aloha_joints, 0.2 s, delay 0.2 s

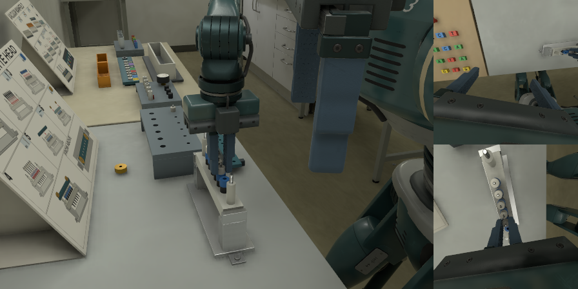R joints 113 2 -113 100 -69 66 -20, 360 55 124, 0 0 -100, -94 -34 0, 13. L joints 19 119 11 122 131 -99 33, 273 351 341, 0 0 -100, 0 -100 0, 110. Torso joints 410. Base. Camera 325 633 458, 7 -89 -46, -100 -7 0
[0.339, 2.079, 0.184, 2.124, 2.279, -1.735, 0.575, 1.00, 1.970, 0.035, -1.969, 1.754, -1.209, 1.147, -0.357, 0.11, 0.410, 0.000, 0.000, 0.000]

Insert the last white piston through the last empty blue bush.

[0.339, 2.079, 0.184, 2.124, 2.279, -1.735, 0.575, 1.00, 1.973, 0.037, -1.966, 1.754, -1.206, 1.150, -0.358, 0.24, 0.410, 0.000, 0.000, 0.000]
